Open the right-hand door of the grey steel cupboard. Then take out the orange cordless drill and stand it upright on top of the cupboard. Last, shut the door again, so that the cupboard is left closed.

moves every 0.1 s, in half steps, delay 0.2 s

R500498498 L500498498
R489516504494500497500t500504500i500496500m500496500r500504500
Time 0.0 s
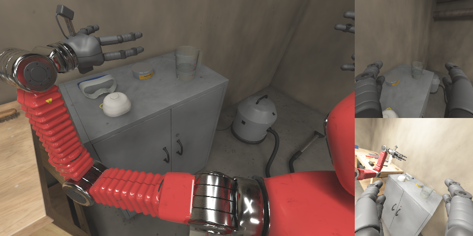C544 R614539369404507526522462590126t518426647i518574647m482574647r482426647e708603327 L461544375544507589590496456126t518574647i518426647m482426647r482574647e442620308

R474544512487500494500t500507500i500493500m500493500r500507500
R460568520481502491500t500510500i500490500m500490500r500510500
R452582523480502489500t500510500i500490500m500490500r500510500
R450586522480502487500t500509500i500490500m500490500r500510500
R448586522480504487500t500507500i500489500m500489500r500511500
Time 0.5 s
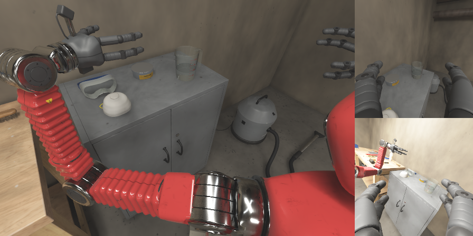C544 R608551373404515526521471593114t518435647i518565647m482565647r482435647e707605328 L461544375544507589590496456126t518574647i518426647m482426647r482574647e442620308

R448588522480506487500t500505500i500489500m500489500r500511500
R448588520482506487500t500505500i500489500m500489500r500511500
R446586518484506487500t500506500i500489500m500489500r500511500
R446588518484506487500t500507500i500489500m500489500r500511500
R446588518486506488500t500508500i500489500m500489500r500511500
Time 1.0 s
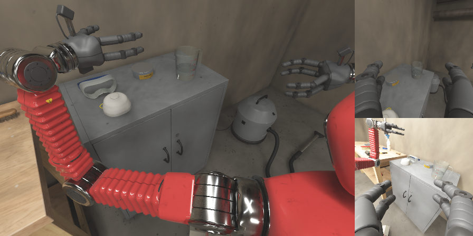C544 R592578379409532525522488597084t518447647i518547647m482547647r482453647e701611332 L461544375544507589590496456126t518574647i518426647m482426647r482574647e442620308

R446586518488508488500t500509500i500489500m500489500r500511500
R445584513490508488500t500509500i500489500m500489500r500511500e471514518
R443586513490508488500t500509500i500495500m500495500r500505500
R445586513492508489500t500509500i500496500m500496500r500504500
R443586513492508489500t500510500
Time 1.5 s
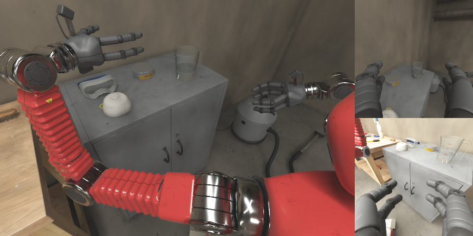C544 R577604384415545526528496596056t518460647i518532647m482532647r482468647e692616338 L461544375544507589590496456126t518574647i518426647m482426647r482574647e442620308

R442584511494508489500t500505500
R442584509495508491500i500497499m500497499r500503499
R440586507495508491500t500502500i500499500m500499500r500501500
R440584507496508489500
R438586506496508489500e441526513
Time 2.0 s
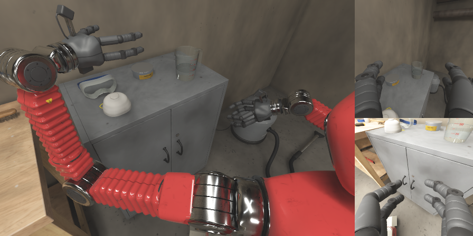C544 R563626388421554528534500594046t518468647i518530647m482530647r482470647e681623341 L461544375544507589590496456126t518574647i518426647m482426647r482574647e442620308

R438584506495508491500
R438580506497508491500
R435582504497508491500
R433580503497508493500
R433580501497508493500e428530494
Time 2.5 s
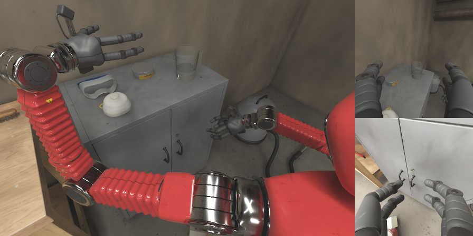C544 R545651390428562531540500592044t518470647i518530647m482530647r482470647e664631344 L461544375544507589590496456126t518574647i518426647m482426647r482574647e442620308

R435580504499508494500e431528491
R437582504499508496500e429530487
R450576506498508498500e442528483
R466568511e456522483
R482546509e474514488
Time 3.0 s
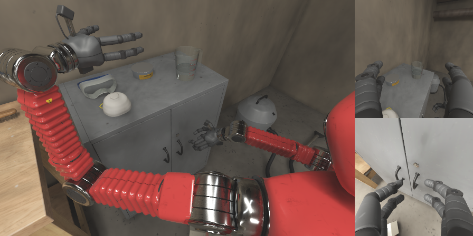C544 R527674391434567534546500589044t518470647i518530647m482530647r482470647e644640342 L461544375544507589590496456126t518574647i518426647m482426647r482574647e442620308

R495516503e493506495
R500500500
hold
hold
hold
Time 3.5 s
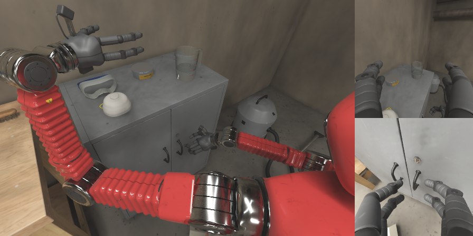C544 R524683393435567535548500588044t518470647i518530647m482530647r482470647e638643340 L461544375544507589590496456126t518574647i518426647m482426647r482574647e442620308

hold
R500494498
hold
hold
hold
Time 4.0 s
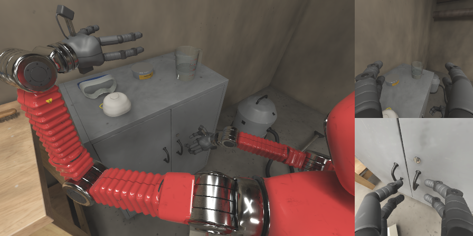C544 R524682393435567535548500588044t518470647i518530647m482530647r482470647e638643340 L461544375544507589590496456126t518574647i518426647m482426647r482574647e442620308

R500500500 L498496498
R500508500e500512502 L498494498e496500501
R498518498e502524502 Le494500501
R500524498e501534504 L500496498e491502503
R500528498e503538505 Le489502502
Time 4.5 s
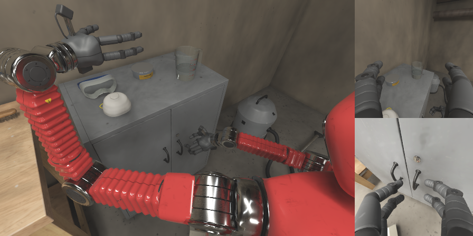C544 R524684393435567535548500588044t518470647i518530647m482530647r482470647e638644340 L461544375544507589590496456126t518574647i518426647m482426647r482574647e442620308

R500532498e503544507 Le489502502
R500532500e503544507 Le491502503
R500532500e503544507 L500496498e491502503
R500528500e503538507 L500496498e493502503
R500520500e501530504 L500498498e495504503
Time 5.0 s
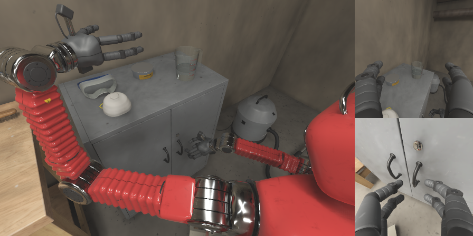C544 R524694393435567535548500588044t518470647i518530647m482530647r482470647e639654341 L461544375544507589590496456126t518574647i518426647m482426647r482574647e439620309

R500512500e502522502 Le498504502
Re502512502
hold
hold
hold
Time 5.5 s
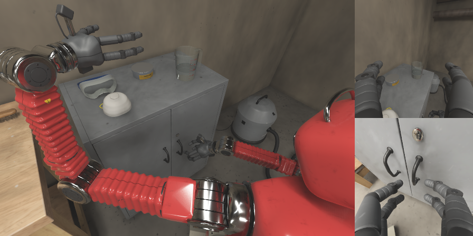C544 R524698393435567535548500588044t518470647i518530647m482530647r482470647e639662343 L461544375544507589590496456126t518574647i518426647m482426647r482574647e438620309

hold
hold
R487516508t500505500i500496500m500496500r500504500
R473534518t500506500i500494500m500494500r500506500
R465540519502500500500t500506500
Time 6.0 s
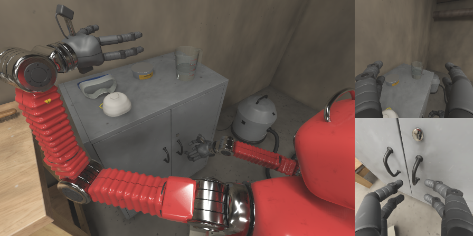C544 R524699393435567535548500588044t518470647i518530647m482530647r482470647e639662343 L461544375544507589590496456126t518574647i518426647m482426647r482574647e438620309

R465538519t500506500i500494500m500494500r500506500
R467534519t500506500i500494500m500494500r500506500
R473528516t500506500i500494500m500494500r500506500
R485514508t500506500i500494500m500494500r500506500
Rt500506500i500494500m500494500r500506500
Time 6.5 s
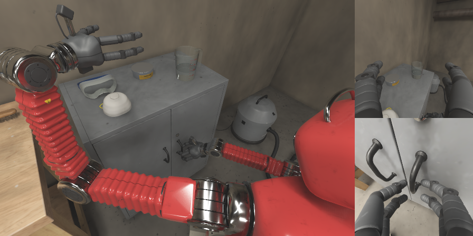C544 R515710399435567536548500588025t518480647i518521647m482521647r482479647e627662341 L461544375544507589590496456126t518574647i518426647m482426647r482574647e438620309

Rt500506500i500494500m500494500r500506500
Rt500506500i500494500m500494500r500506500
Rt500506500i500494500m500494500r500506500
Rt500506499i500494499m500494499r500506499
Rt500506499i500494499m500494499r500506499
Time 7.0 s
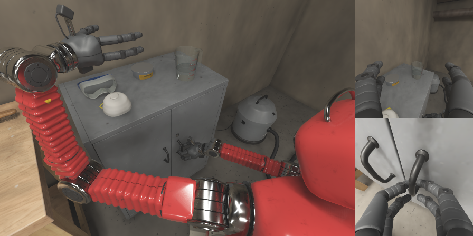C544 R513711399435567536548500588006t518490647i518512647m482512647r482488647e624662340 L461544375544507589590496456126t518574647i518426647m482426647r482574647e438620309

R500498500t500504500i500494500m500494500r500503500
Rt500502499i500497498m500497498r500504498
R502498498t500508495i500488493m500489494r500513493
R510498489500496500500t500512493i500482490m500484491r500519490e517500505
R522498477500494500500t500512493m500483491r500519490e536504506
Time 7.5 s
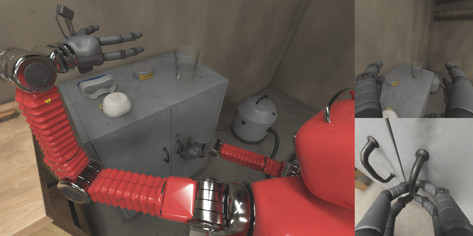C544 R513711399435567536548500588000t518494647i518508647m482506646r482491647e624662340 L461544375544507589590496456126t518574647i518426647m482426647r482574647e438620309

R538498466500492500500t500514492i500480489m500481489r500520489
R553498458498488500500t500515492i500479489m500480489r500521489
R568498452498486500500t500517490i500476486m500477486r500524486
R579498452498484498500t500519489i500474484m500475484r500526484
R586498455498484498500t500520488i500473483m500473483r500527483e600500498
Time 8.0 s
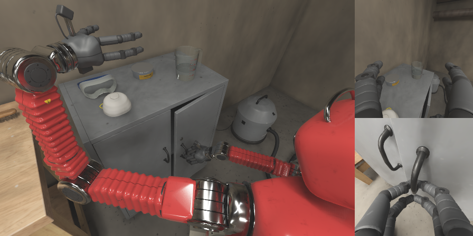C544 R524711389432567529539500592000t519495646i518505645m482505645r482495645e640665340 L461544375544507589590496456126t518574647i518426647m482426647r482574647e438620309

R587498461498486500500e598492498
R591498466498486500500t500520488e596486493
R592498472498486500500e591482490
R593498478496488499500e589476488
R596498485496488497500e587472488
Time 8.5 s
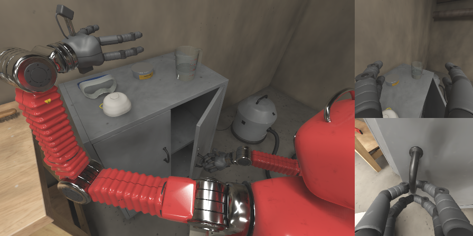C544 R545711379430568520528500596000t519495646i518505645m482504644r482495645e661664339 L461544375544507589590496456126t518574647i518426647m482426647r482574647e438620309

R595496491498488498500e581468487
R596498497498490500500e578466482
R595496503496490499500
R594496509496490499500
R592498517498492500500
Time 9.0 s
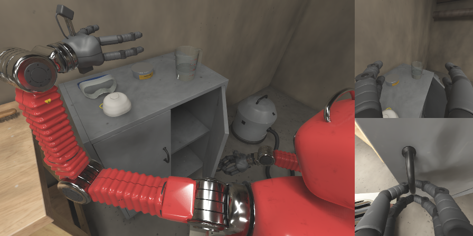C544 R571711376429569511518502598000t519495646i518505645m482504644r482495645e684657335 L461544375544507589590496456126t518574647i518426647m482426647r482574647e438620309

R593498523498492500500
R593496529498494498500
R588496534498494498500
R585496540496494499500
R582496546496496499500
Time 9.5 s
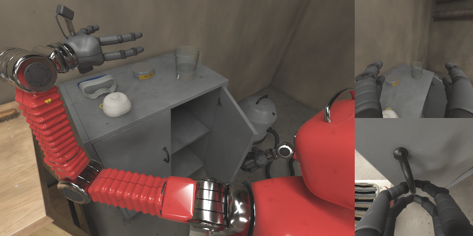C544 R597711381429571505511504599000t519495645i518505645m482504644r482495645e699650328 L461544375544507589590496456126t518574647i518426647m482426647r482574647e438620309

R572496544e508486501
R562496542498498500500
R543496533
R530496525t500514492i500480489m500481490r500520489
R516496515500500498500t500512494i500484492m500485492r500516492
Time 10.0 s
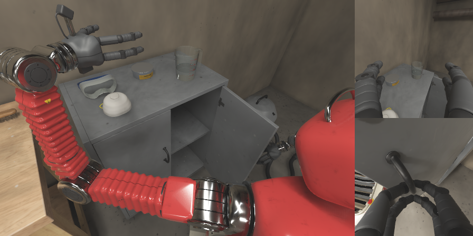C544 R616711392430571501508507599000t519495645i518505645m482504644r482495645e702647326 L461544375544507589590496456126t518574647i518426647m482426647r482574647e438620309

Rt500509496i500489495m500489495r500512495
Ri500487494m500488494r500513494
Rt500512494i500483491m500484492r500517491
Rt500516492i500479488m500480489r500521488 L504498499498502498500t500498500i500502500m500502500r500498500
Rt500518490i500476486m500477487r500524486 L532498503493510493500t500495500i500505500m500505500r500495500
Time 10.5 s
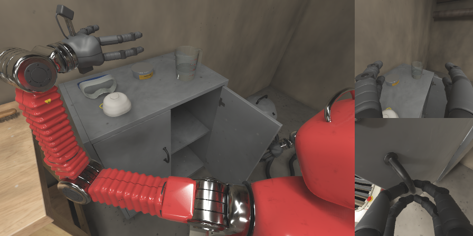C544 R619711395430572501508507599000t519495646i518506645m482505645r482494645e702646327 L461544375544507589590496456126t518574647i518426647m482426647r482574647e438620309

Rt500519488i500474483m500474484r500527483 L561498510486520486500t500492500i500508500m500508500r500492500
Rt500520488i500472482m500473483r500528482 L585500512481528481500t500490500i500510500m500510500r500490500
L596504507476532476500t500493501i500504501m500504501r500496501
L601508504474536475500t500488502i500520503m500520503r500480503
L603512500470538473500t500503500i500501500m500501500r500499500
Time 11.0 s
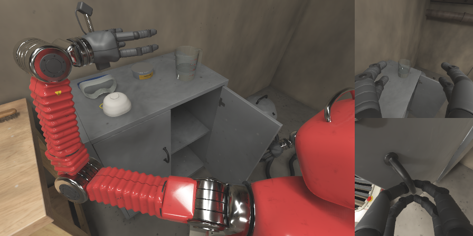C544 R619711395430572501508507599000t519496645i518505645m482504645r482494645e702646327 L476545377559511580580480443112t518564647i518436647m482436647r482564647e438617309

Rt500518490i500475485m500477486r500525485 L600516498468540471500t500502499i500501499m500501499r500499499
Rt500519489i500473484m500475484r500527484 L598518494464540470500t500502499
Rt500520488i500472482m500473483r500528482 L597522489461542467500t500493500i500510500m500510500r500490500
Rt500518490i500475485m500476486r500525485 L596526485459542467500t500479501i500531500m500531500r500469500
Rt499519489i500473484m500475484r500527484 L586530483453540464500t500498500i500501500m500501500r500499500
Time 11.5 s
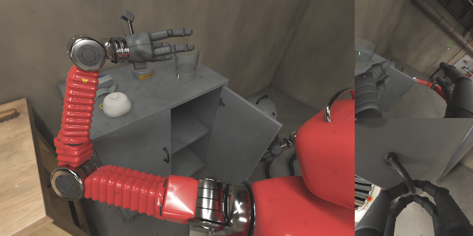C544 R619711395430572501508507599000t519496646i518505645m482504645r482494645e702646327 L505549376586512549546442433105t518561647i518440647m482440647r482560647e437613309

Rt499520488i500472482m500473483r500528482 L578530484451538466500t500506499i500489499m500489499r500511499
L569532485449538465500i500481498m500481498r500519498
Rt500518490i500475485m500476486r500525485 L561530484447534465500e502508502
Rt500520488i500472482m500473483r500528482 L551530486445530465500e500516498
L544530489445528467500
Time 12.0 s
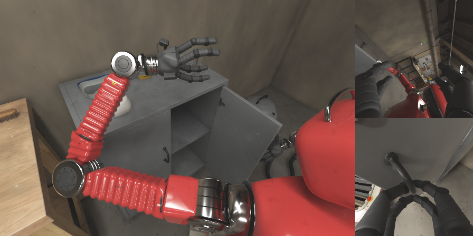C544 R619711395430572501508507599000t518496645i518505645m482504645r482494645e702646327 L528558371599495512500408461101t518559647i518442647m482442647r482558647e437613310

L536530492444528469500
L532530493442526470500
L527530496440526470500
L521530497442524470500
L516532499440524470500
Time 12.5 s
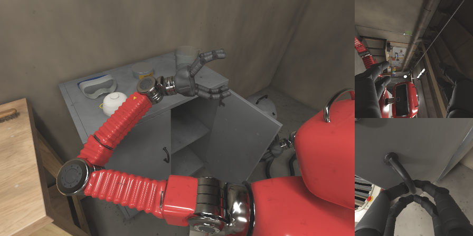C544 R619711395430572501508507599000t518496645i518505645m482504645r482494645e702647327 L539567369593463496465409525104t518560647i518440646m482440646r482560646e438619311

L514532502440526470500e508548499
L509532506440526472500
L505534507440526472500
L502538511442524470500
L500538514444524471500
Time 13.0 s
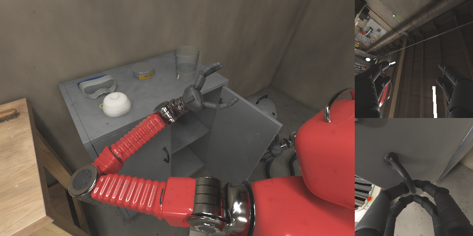C544 R619711395430572501508507599000t518496645i518505645m482504645r482494645e702647327 L542575370580441503458446573104t518560647i518440646m482440646r482560646e440630311

L495540517444524469500e519556483
L493544521443524466500e522556477
L490548525443524464500e528562476
L487548528447524463500e530562475
L487552532448522459500e537564474
